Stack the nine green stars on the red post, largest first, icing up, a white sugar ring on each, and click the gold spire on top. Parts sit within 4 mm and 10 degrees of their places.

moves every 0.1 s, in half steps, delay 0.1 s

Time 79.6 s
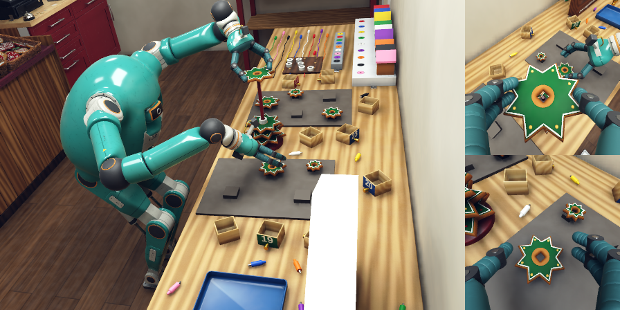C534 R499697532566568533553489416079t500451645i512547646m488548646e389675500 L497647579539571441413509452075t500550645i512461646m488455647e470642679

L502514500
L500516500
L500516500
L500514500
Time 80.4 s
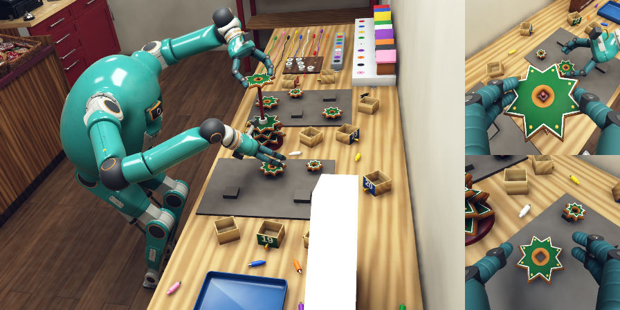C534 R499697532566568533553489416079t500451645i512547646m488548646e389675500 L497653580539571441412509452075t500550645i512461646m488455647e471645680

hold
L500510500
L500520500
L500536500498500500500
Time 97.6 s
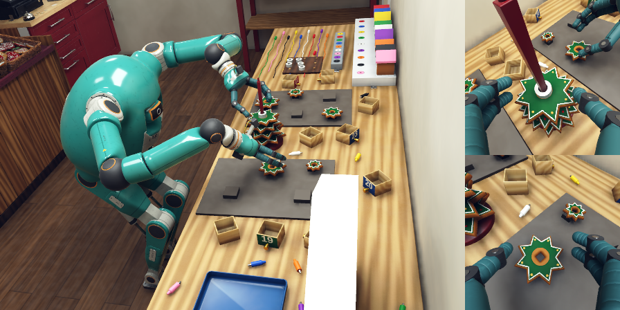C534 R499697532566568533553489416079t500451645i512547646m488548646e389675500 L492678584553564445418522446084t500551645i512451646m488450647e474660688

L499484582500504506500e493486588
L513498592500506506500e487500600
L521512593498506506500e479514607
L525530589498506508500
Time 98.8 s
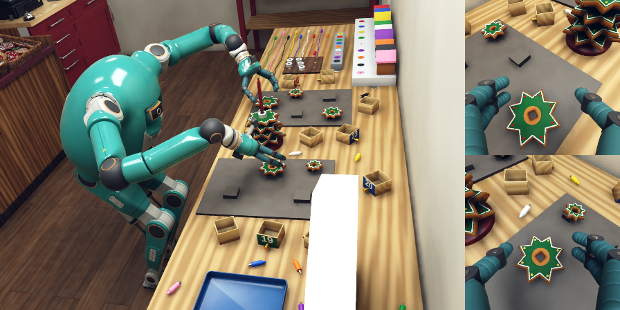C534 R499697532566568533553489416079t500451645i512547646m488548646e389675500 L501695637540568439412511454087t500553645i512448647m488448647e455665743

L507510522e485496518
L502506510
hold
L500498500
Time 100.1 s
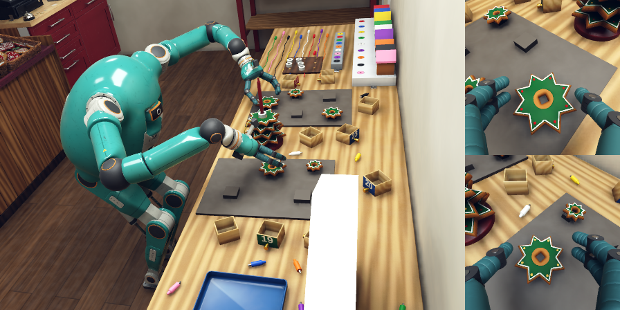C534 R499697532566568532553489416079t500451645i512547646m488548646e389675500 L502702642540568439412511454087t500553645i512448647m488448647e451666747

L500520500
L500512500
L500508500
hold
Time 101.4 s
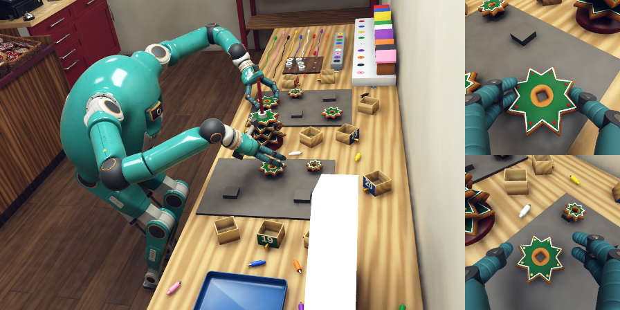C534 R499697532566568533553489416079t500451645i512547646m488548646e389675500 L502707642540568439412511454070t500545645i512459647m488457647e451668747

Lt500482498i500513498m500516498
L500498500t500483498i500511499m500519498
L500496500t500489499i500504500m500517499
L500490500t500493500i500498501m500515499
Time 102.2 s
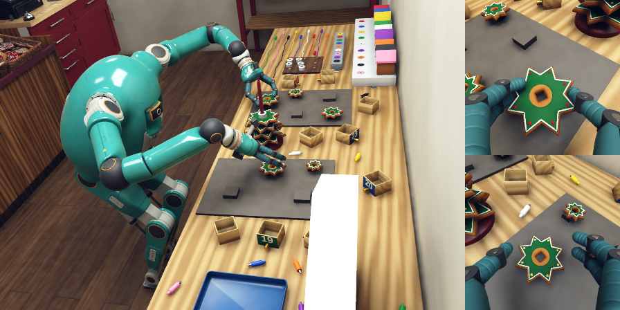C534 R499697532566568532553489416079t500451645i512547646m488548646e389675500 L502703642540569439412511454062t500543646i512469646m488457647e451666747

L500488500t500498500m500508500
L500492500i500498500m500507500
Li500498500
L500500500498500500500i500499500
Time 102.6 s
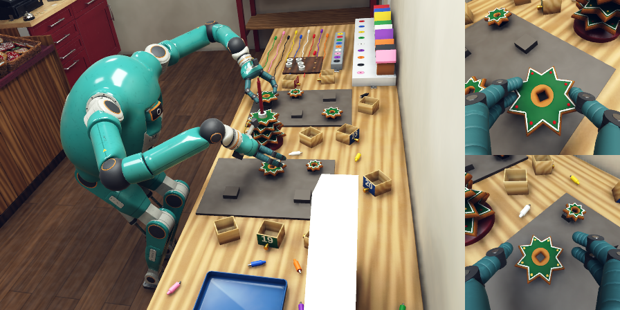C534 R499697532566568533553489416079t500451645i512547646m488548646e389675500 L502700642540569439412511454066t500545646i512466647m488458647e451665747

L500500500t500495500i500501500m500508500
Lt500494500
L500494498t500493499i500502499m500509499
L500484494500498500500t500494500
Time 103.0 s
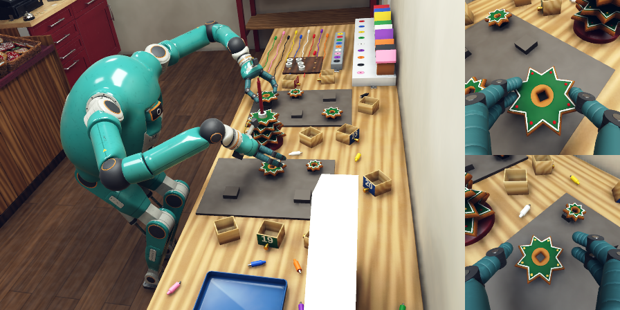C534 R499697532566568533553489416079t500451645i512547646m488548646e389675500 L502700642540568439412510454065t500544646i512465647m488458647e451665747

L498464486500494500500t500495500
L495442476502490500500t500497500i500499500m500508499
L495422468502486500500i500498501m500507500
L497408462500484500500t500497500e536468451
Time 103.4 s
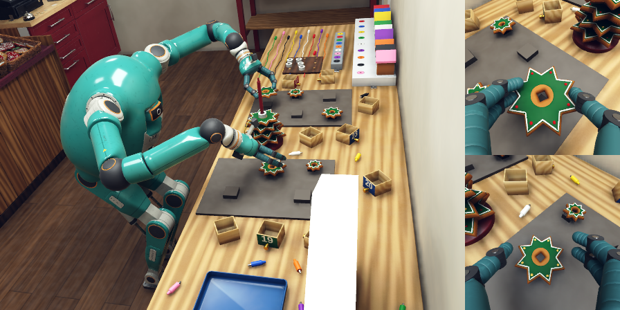C534 R499697532566568532553489416079t500451645i512547646m488548646e389675500 L502692639543568441414510450065t500544646i512467646m488458647e454664744

L497400458500484500500e538460443
L495400458500484500500t500496500e538456435
L493402458500484500500t500494500i500501500m500508499
L495406456502484502500i500502500
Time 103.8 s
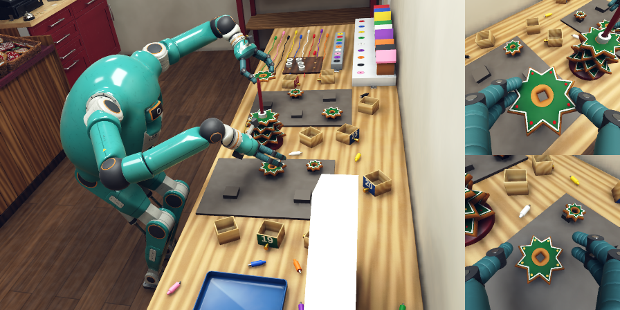C534 R499697532566568532553489416079t500451645i512547646m488548646e389675500 L501671630550568447421511440066t500545646i512465647m488458647e462655732

L494410448502484500500m500509499
L492426436500484500500m500508499
L492442422500484500500t500496500i500499500
L491460412500486500500t500497500m500507500
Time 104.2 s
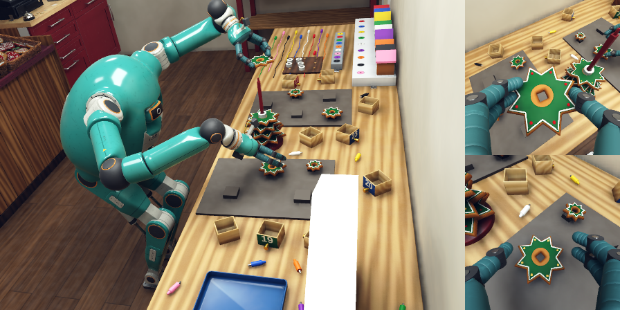C534 R499697532566568532553489416079t500451645i512547646m488548646e389675500 L500652619555569454429511431065t500544646i512466647m488458647e468645713

L491474408500488500500i500498500
L491482410500490500500t500497500
L491488414t500496500m500507499
L492492420500498498500t500494500i500501500m500508499
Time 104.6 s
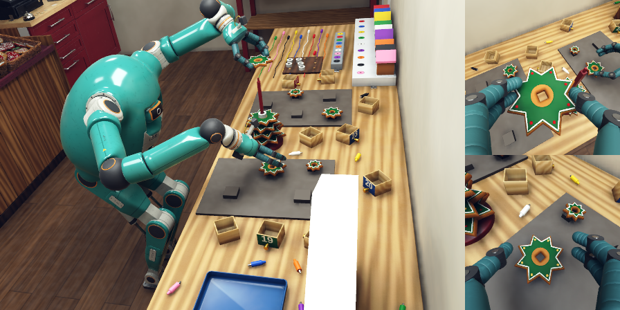C534 R499697532566568532553489416079t500451645i512547646m488548646e389675500 L498645600559570460436511424066t500545646i512465647m488458647e469637690

L494496430t500493500i500502500m500509499
L494502440
L495508454t500494499
L497510470t500496499i500500499m500508499
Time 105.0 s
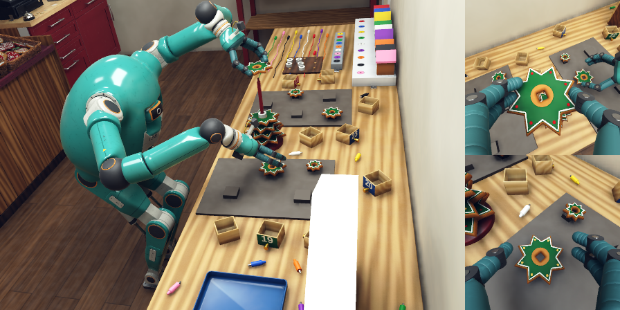C534 R499697532566568532553489416079t500451645i512547646m488548646e389675500 L496644584560570461437511424065t500544646i512466647m488458647e466634674

L500512486i500499500
L500510496t500497500i500498500m500507499
L500506500t500497500
L500502500m500506500
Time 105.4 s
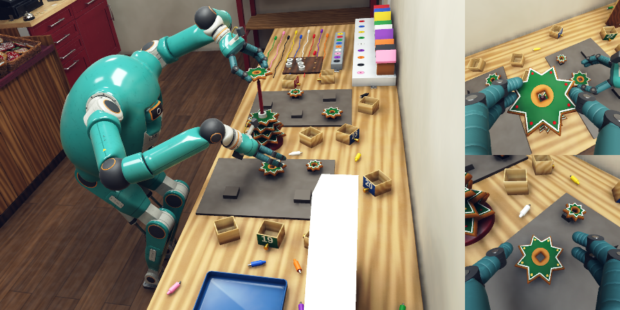C534 R499697532566568532553489416079t500451645i512547646m488548646e389675500 L496647579560569460436511424065t500545645i512466646m488459647e466635671

hold
Lt500496500
Lt500495500i500501500m500507499
Lt500494500m500508499
L502502500500500502500
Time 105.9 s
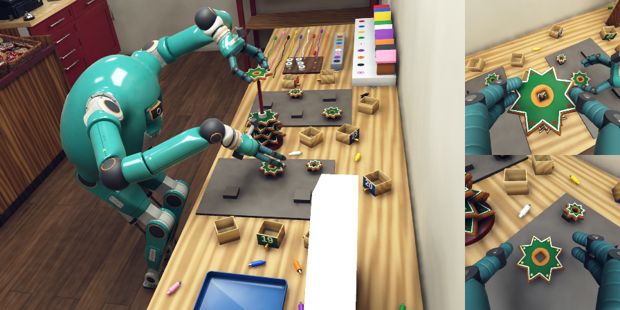C534 R499697532566568533553489416079t500451645i512547646m488548646e389675500 L496647579560569460436511424066t500545645i512465646m488459647e466635671

L504506500t500495500
L504510500500498502500t500496500m500507500
L502512500t500497500i500499500
L500516500m500506500
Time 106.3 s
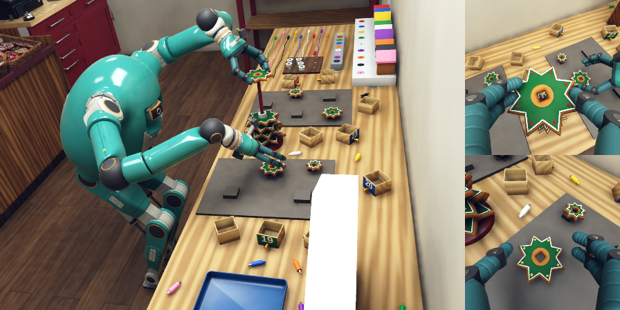C534 R499697532566568532553489416079t500451645i512547646m488548646e389675500 L497649579559570461437510423065t500544645i512466647m488458647e466636671

L500516500
L502516500t500496500m500507499
L500512500t500495500i500501500m500508499
L500508500
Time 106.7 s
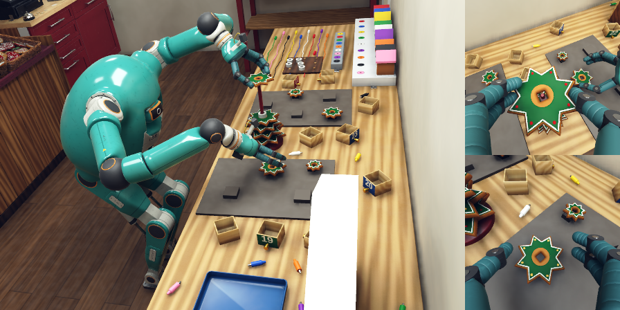C534 R499697532566568533553489416079t500451645i512547646m488548646e389675500 L497652579559570461437510423066t500545645i512465646m488459647e467638671

L500504500
hold
L500502500m500507499
Lt500496500i500499500
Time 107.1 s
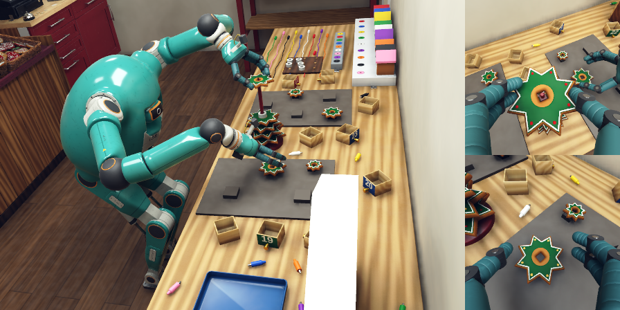C534 R499697532566568533553489416079t500451645i512547646m488548646e389675500 L497653579560570461437510423065t500545645i512466647m488459647e467638672

hold
L500504500t500497500m500506500
L500514500
L500530500t500495500m500507500
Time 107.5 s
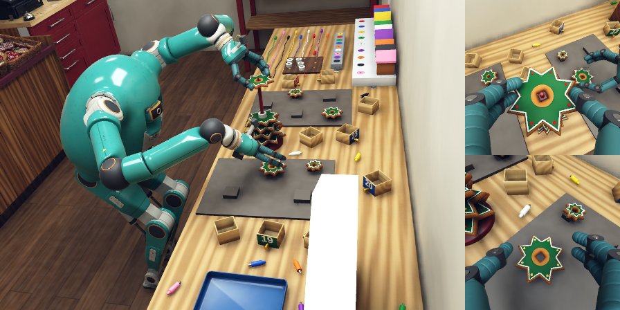C534 R499697532566568533553489416079t500451645i512547646m488548646e389675500 L497654579559570461437510423066t500545645i512465646m488458647e467639672

L500546500t500494500i500501500m500508499
L500556500498500498500
L500562500
L500564500t500495500
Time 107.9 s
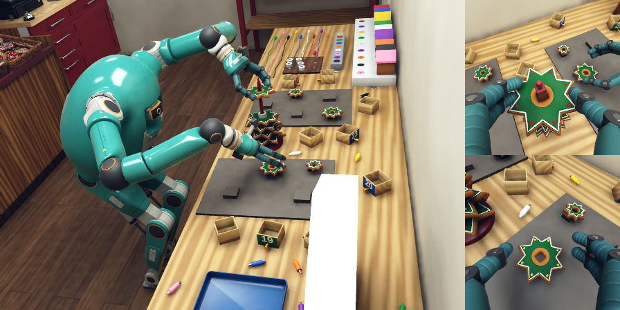C534 R499697532566568533553489416079t500451645i512547646m488548646e389675500 L497664579560569460437510423065t500544645i512466647m488458647e469644673

L500562500t500496500
L500556500t500497500i500499500m500507500
L500546500
L500530500
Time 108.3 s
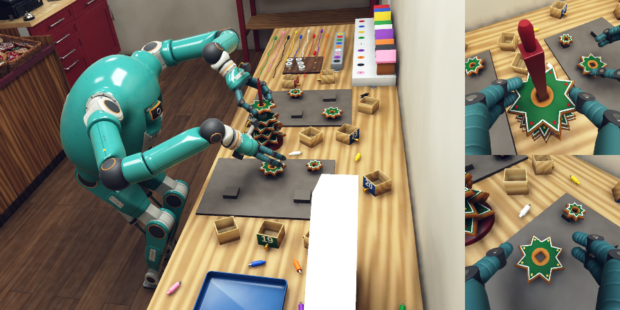C534 R499697532566568533553489416079t500451645i512547646m488548646e389675500 L497677579560569460437510423065t500544646i512465647m488458647e471651675

L500518500t500496500
Lt500495500i500501500m500508499
L500502500t500494500
hold
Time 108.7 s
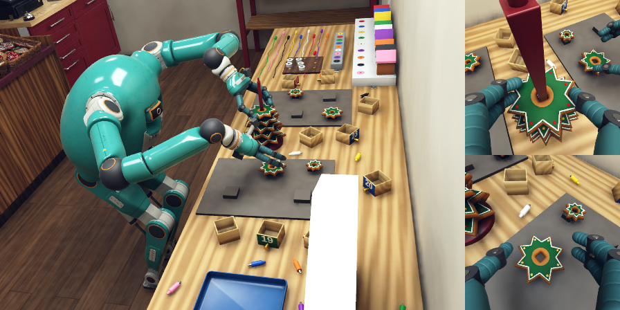C534 R499697532566568532553489416079t500451645i512547646m488548646e389675500 L497681579560569460437510423065t500544646i512465646m488459647e472654675

hold
Lt500495500
L500500500500500498500t500498500m500504500
Lt500501500m500501500
L500502500t500502500i500498500m500499500
Lt500503500i500497500m500497500
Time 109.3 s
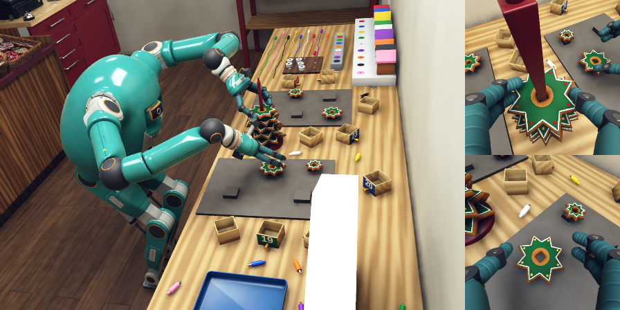C534 R499697532566568532553489416079t500451645i512547646m488548646e389675500 L497681579561569460437511423066t500545646i512466647m488458647e472654675

L500500500t500504500i500495500m500496500
L500498500t500507500i500487500m500492500
L500496502t500505500i500486500m500494500
L498492502t500502500i500490500
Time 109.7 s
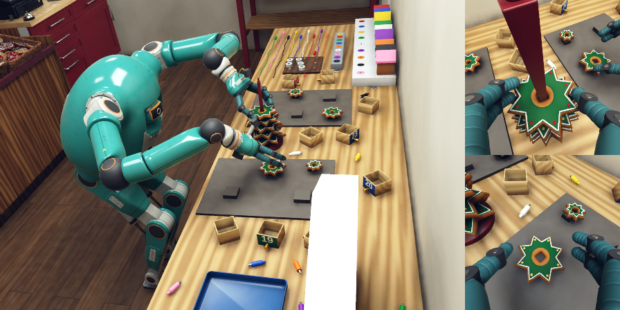C534 R499697532566568533553489416079t500451645i512547646m488548646e389675500 L497681579560569460437511423076t500550646i512460647m488454647e472654675

L492488504
L484482510
L475478517i500499500
L463476525
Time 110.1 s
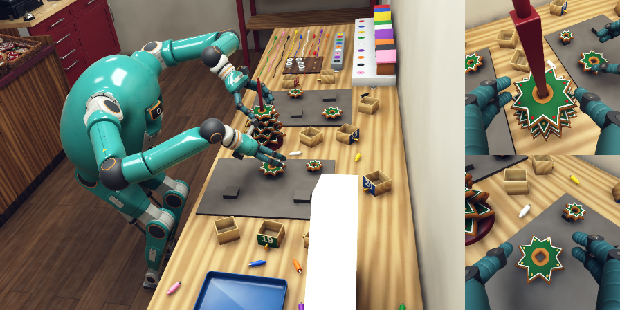C534 R499697532566568533553489416079t500451645i512547646m488548646e389675500 L495678581560569460437511423084t500552646i512450647m488450647e472652676

L457474529
L457472529
L463474525
L475480517
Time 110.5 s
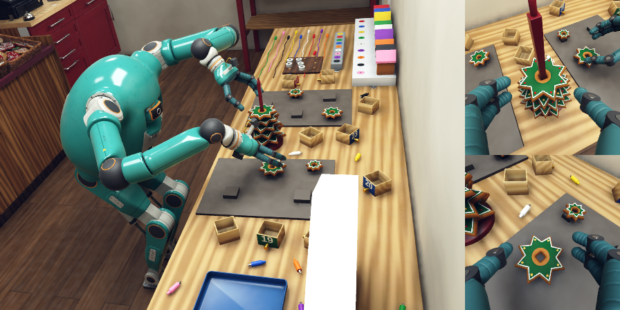C534 R499697532566568533553489416079t500451645i512547646m488548646e389675500 L486673587561569460437511423084t500552646i512450647m488450647e471649680

L484488510
hold
hold
hold
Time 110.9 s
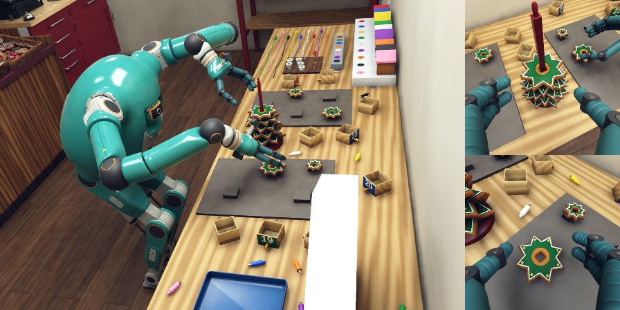C534 R499697532566568533553489416079t500451645i512547646m488548646e389675500 L482670589561569460437511423084t500552646i512450647m488450647e471646681

hold
hold
L500500498
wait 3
L504502510500498500500t500491500i500508500m500507500
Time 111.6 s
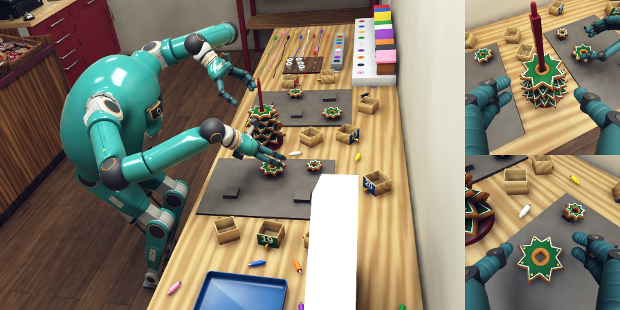C534 R499697532566568533553489416079t500451645i512547646m488548646e389675500 L482670589560569460437511423084t500552646i512450647m488450647e471646681

L511506524500492500500t500488500i500512500m500511500
L521510543500486500500t500489500i500512500m500511500
L532514561500482498500i500512500m500511500
L538516579502476498500t500496500i500512500m500512500
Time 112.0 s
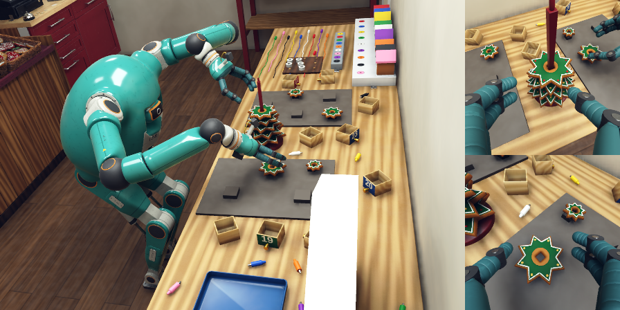C534 R499697532566568533553489416079t500451645i512547646m488548646e389675500 L485671594563569464442511420065t500541646i512460647m488459647e472647684

L543518589502472498500t500489500i500505500m500510500
L547520593502472498500i500505500m500506500
L547520593502472498500t500495500i500503500m500503500
L547520593504470498500t500498499i500504499m500504499
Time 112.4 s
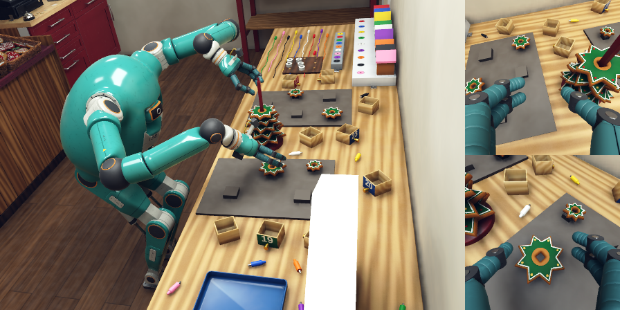C534 R499697532566568533553489416079t500451645i512547646m488548646e389675500 L494675613570568477458512410045t500532646i512469647m488470647e472649697

L545520591504470498500t500499500i500502500m500501500
L545520591502472498500e486500556
L547520591502472500500t500499500e486502554
L547520593504472500500
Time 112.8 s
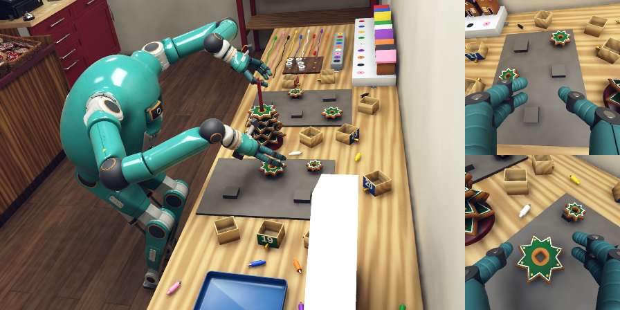C534 R499697532566568533553489416079t500451645i512547646m488548646e389675500 L504679634574567494479515403040t500530646i512472647m488472647e470651711

L547520593504470498500
L547520591502470498500
L545520589502472500500
L547520591504472500500
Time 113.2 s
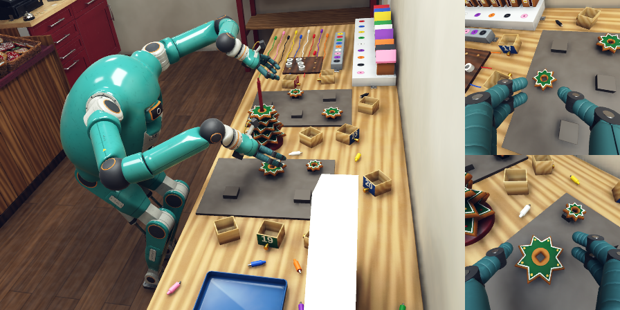C534 R499697532566568533553489416079t500451645i512547646m488548646e389675500 L515684655574567512501517401040t500529645i512472647m488472647e467653722

L547520591504472498500
L547518591504472498500
L547520591502472500500
L547520591502472500500
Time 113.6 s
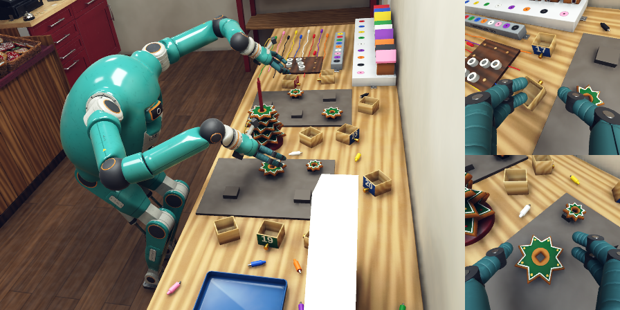C534 R499697532566568533553489416079t500451645i512547646m488548646e389675500 L525688676570566529522519404040t500529645i512472647m488472647e463655730

L547520591504472500500e492502514
L545520591504474500500e490500514
L545520587502476500500
L541522581502482500500
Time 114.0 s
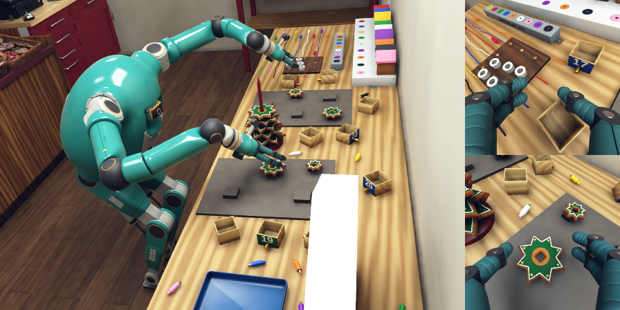C534 R499697532566568533553489416079t500451645i512547646m488548646e389675500 L536693696562565545542521412040t500529645i512472647m488472647e461656734

L536526575502488500500
L532524563
L523520547
L515512534
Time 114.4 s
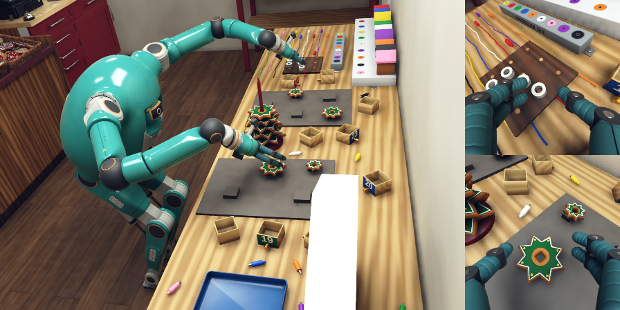C534 R499697532566568532553489416079t500451645i512547646m488548646e389675500 L544698713556565551550522416040t500529645i512472647m488472647e459658737

L511508520
L506504508
hold
L500500500500498500500
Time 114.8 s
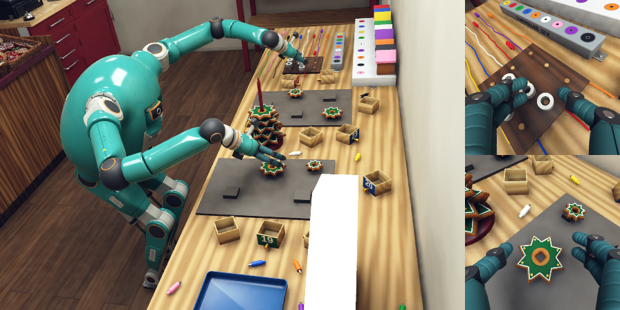C534 R499697532566568532553489416079t500451645i512547646m488548646e389675500 L546700718557565551550522416040t500529645i512472647m488472647e458659738

hold
hold
L498504498
L498512498
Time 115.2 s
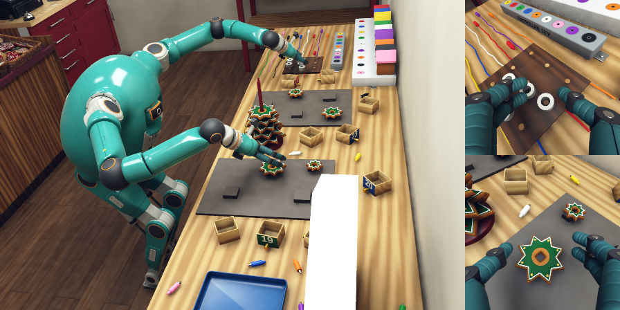C534 R499697532566568533553489416079t500451645i512547646m488548646e389675500 L546700718556565552551522417040t500529645i512472647m488472647e458659738

L500520500
L500526502
L500526502
L500524500
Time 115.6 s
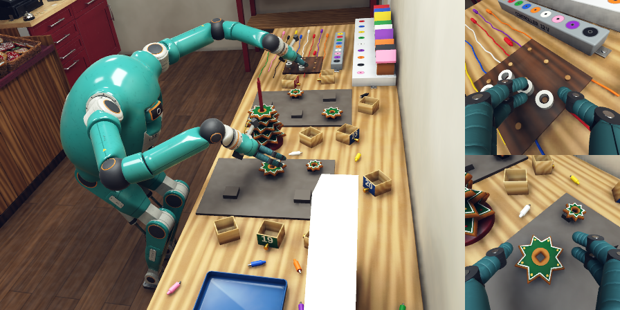C534 R499697532566568533553489416079t500451645i512547646m488548646e389675500 L546704718556565552551522417040t500529645i512472647m488472647e458661738

L500518500
L500510500
L500504500
hold
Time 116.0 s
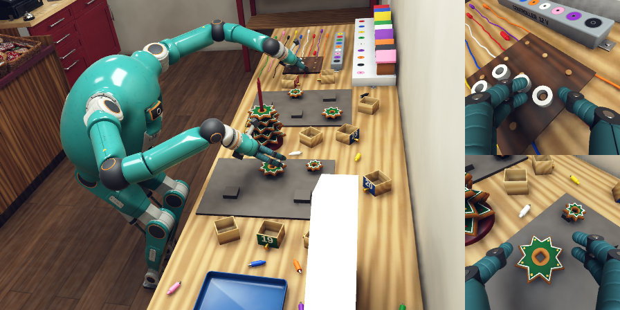C534 R499697532566568533553489416079t500451645i512547646m488548646e389675500 L546708718557565551551522417040t500529645i512472647m488472647e459662738

hold
L500502500502500500500t500495500i500505500m500506500
hold
L500502500500500500500i500505500m500506500
Lt500496501i500505500m500506500
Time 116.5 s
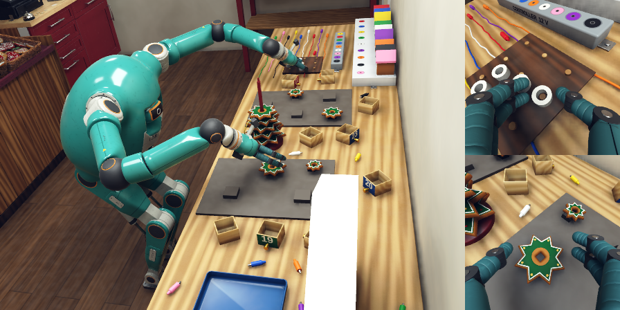C534 R499697532566568533553489416079t500451645i512547646m488548646e389675500 L546708718557564552551522417033t500525645i512475647m488476647e459662738

Lt500496501i500505500
Lt500495499i500504499m500505499
Lt500488496i500510497m500510497
L500500502t500498499i500501500m500501499
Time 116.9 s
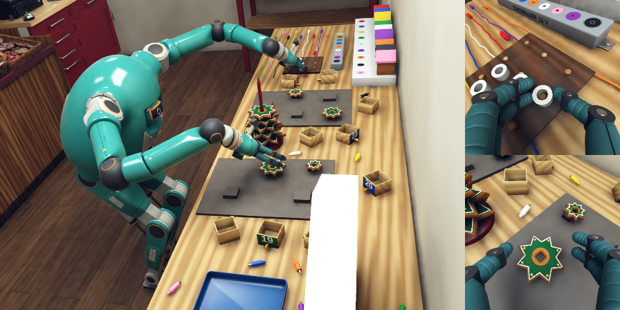C534 R499697532566568533553489416079t500451645i512547646m488548646e389675500 L546708718557564552551522417023t500521646i512481647m488481647e459662738

L500498502
L500492500
L500484498t500500501
L500474498i500499500
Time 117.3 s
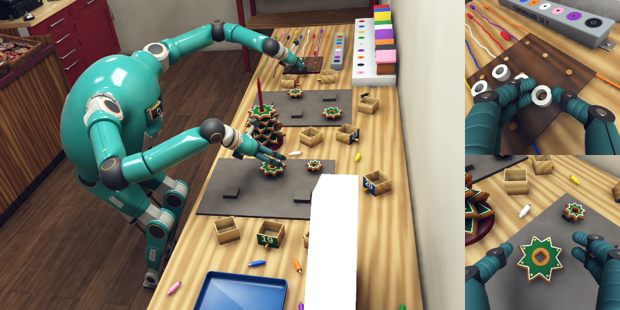C534 R499697532566568533553489416079t500451645i512547646m488548646e389675500 L546707718557564552551522417022t500520645i512483646m488480647e458662738

L496466490500504500500
L491460478500508500500m500502500
L485458458500514500500t500499499
L476458439500520500500m500503499
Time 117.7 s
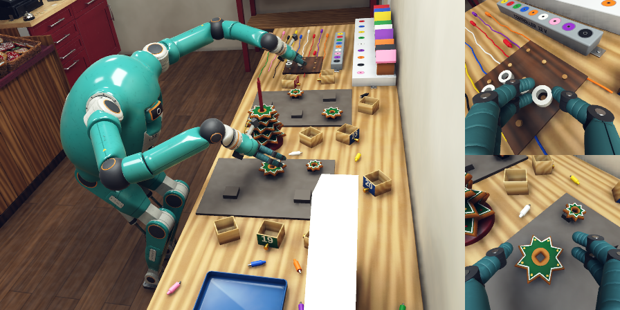C534 R499697532566568533553489416079t500451645i512547646m488548646e389675500 L545700716558564550549522415023t500521646i512482646m488480647e458659738

L470460423500524500500m500503499
Re500500500 L467460415500526500500t500498499e502478492
L467460411500528500500
L465460411500530500500
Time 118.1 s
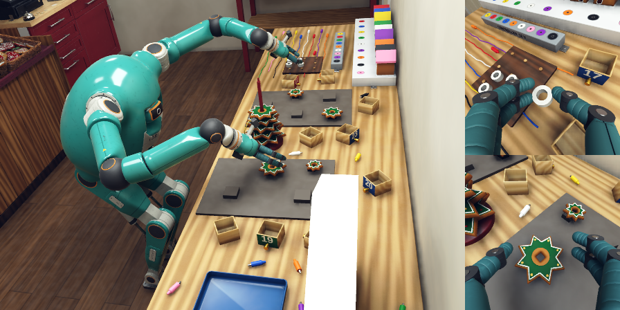C534 R499697532566568532553489416079t500451645i512547646m488548646e389675500 L539691699566564539533522408022t500521646i512482646m488481647e458655738

L465460411500530500500t500498500
L467460411500528502500
L467460411500528502500m500503500
L467460411500530500500
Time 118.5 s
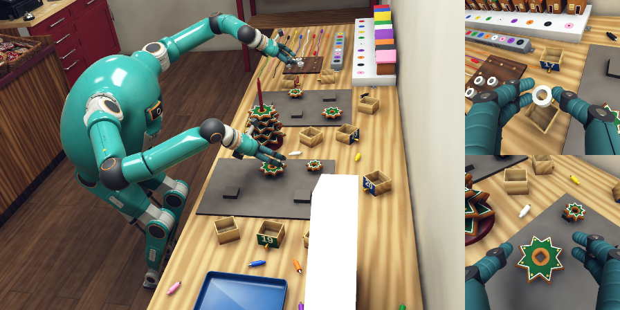C534 R499697532566568532553489416079t500451645i512547646m488548646e389675500 L532682679573564523512522403022t500520646i512482646m488481647e460652734

L467460413500530500500
L465462411500528500500e515480466
L467460411500528500500
L467460411500530500500m500504498
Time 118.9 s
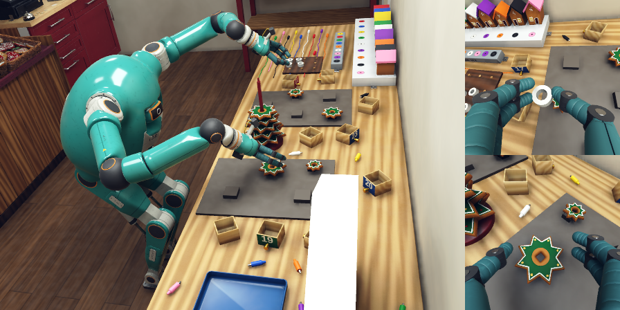C534 R499697532566568532553489416079t500451645i512547646m488548646e389675500 L524673659577564507490522403022t500520646i512482646m488481647e463649727

L467460411498530500500t500498499
L467460411498528500500
L467460413500528500500
L467460411500530500500
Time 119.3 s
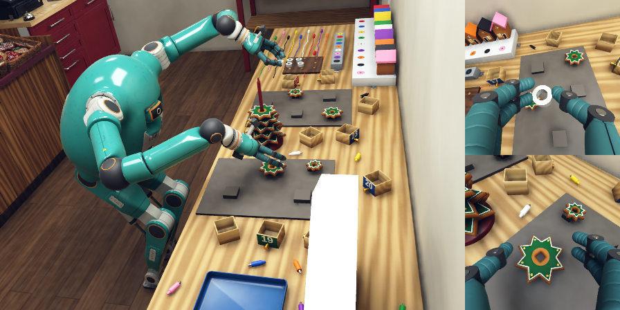C534 R499697532566568532553489416079t500451645i512547646m488548646e389675500 L517665639576564490469522408022t500520646i512482646m488481647e467645717

L467460411500530502500
L467460411500530500500t500497499
L467460411500530500500e502474446
L469462413500528500500
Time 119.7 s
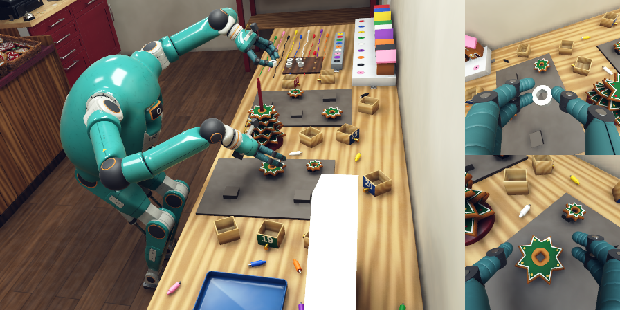C534 R499697532566568532553489416079t500451645i512547646m488548646e389675500 L509655619572564473449522417022t500520645i512482646m488481646e469641705

L469460413498528500500
L467462411498526500500
L469468415500522500500
L472474421500516500500t500497500
